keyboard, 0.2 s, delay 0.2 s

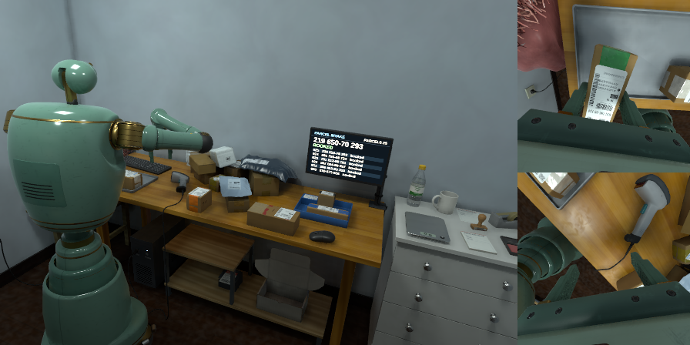R -460 577 1580, 0 100 0, 71 0 70, 89. L -903 644 1775, -1 100 1, 86 1 -51, 52. Base. Camera 786, 2 37 93, 100 -6 0

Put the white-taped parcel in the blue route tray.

R> a39 f14 w17 q5 z13 L> a7 r19 s40 q7 x15
